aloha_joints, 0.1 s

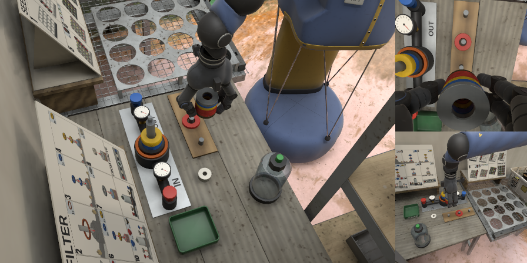R joints -14 132 8 103 -70 37 10, 633 -621 186, -1 0 -100, -30 95 0, 49, tips 0 -36 176, 15 35 178, -15 35 178. Torso joints 456. Base. Camera 1248 -737 981, -56 9 -82, 7 100 7
[-0.239, 2.310, 0.139, 1.790, -1.224, 0.654, 0.176, 0.32, 0.000, -0.036, 0.176, 0.015, 0.035, 0.178, -0.015, 0.035, 0.178, 0.456, 0.000, 0.000, 0.000]

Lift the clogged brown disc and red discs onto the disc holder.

[-0.273, 2.265, 0.136, 1.828, -1.180, 0.585, 0.217, 0.22, 0.000, -0.025, 0.174, 0.015, 0.027, 0.177, -0.015, 0.028, 0.176, 0.456, 0.000, 0.000, 0.000]
